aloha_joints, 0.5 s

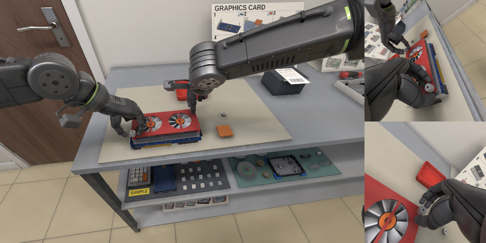R joints 132 30 -126 115 81 -61 92, 511 -95 66, -2 1 -100, 99 -11 -2, 22, tips 13 22 104, 20 56 105, 5 56 105, -8 33 55, -18 32 50. L joints 119 50 -110 119 113 -49 -10, 432 85 66, 0 3 -100, -29 96 3, 22, tips 12 -22 104, 20 -57 106, 5 -56 105, -8 -34 55, -18 -33 50. Torso joints 533. Base. Camera 134 -11 386, 70 -10 -71, -14 -99 0
[2.074, 0.870, -1.914, 2.080, 1.970, -0.859, -0.180, 0.27, 0.012, -0.022, 0.104, 0.020, -0.057, 0.106, 0.005, -0.056, 0.105, -0.008, -0.034, 0.055, -0.018, -0.033, 0.050, 2.312, 0.519, -2.197, 2.014, 1.407, -1.071, 1.601, 0.27, 0.013, 0.022, 0.104, 0.020, 0.056, 0.105, 0.005, 0.056, 0.105, -0.008, 0.033, 0.055, -0.018, 0.032, 0.050, 0.533, 0.000, 0.000, 0.000]

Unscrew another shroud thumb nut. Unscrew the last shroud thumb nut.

[1.836, 0.720, -1.699, 1.748, 2.363, -1.314, -1.188, 0.15, 0.012, -0.028, 0.104, 0.020, -0.055, 0.105, 0.005, -0.054, 0.106, -0.008, -0.034, 0.055, -0.017, -0.032, 0.050, 2.381, 0.159, -2.326, 1.780, 1.791, -1.359, 2.243, 0.08, 0.013, 0.030, 0.105, 0.020, 0.049, 0.105, 0.005, 0.047, 0.105, -0.008, 0.034, 0.055, -0.017, 0.033, 0.049, 0.533, 0.000, 0.000, 0.000]
